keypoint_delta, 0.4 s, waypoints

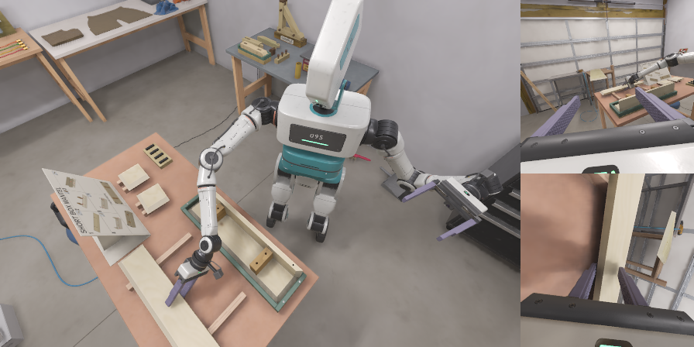R -335 973 146, -55 61 -57, -42 -79 -44, 51. L 483 675 322, -91 7 -41, -41 -1 91, 128. Base. Camera 1015, -2 81 59, 100 2 0

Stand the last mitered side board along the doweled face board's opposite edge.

R499492499491489490497483496 L500500500500500500500500500 B500500500
